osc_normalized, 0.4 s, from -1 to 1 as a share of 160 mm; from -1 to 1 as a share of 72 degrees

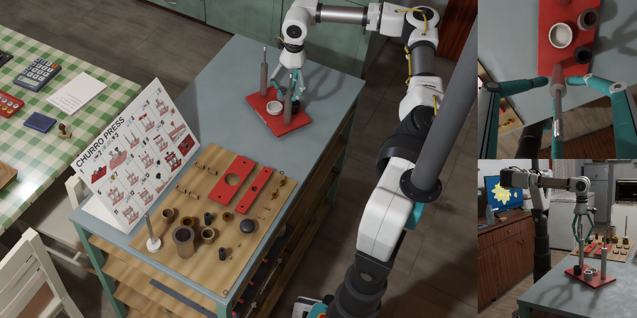R 484 -447 173, 0 0 -100, -82 -57 0, 33, tips 0 -23 200, 20 11 200, -20 11 199. Base. Camera -22 767 1461, 31 -54 -78, -87 -50 0

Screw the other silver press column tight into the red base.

[0.000, -0.005, 0.003, 0.000, -0.002, 0.650, 0.62, 0.000, 0.000, 0.000, 0.000, 0.000, 0.000, 0.000, 0.000, 0.000, 0.000, 0.000, 0.000]
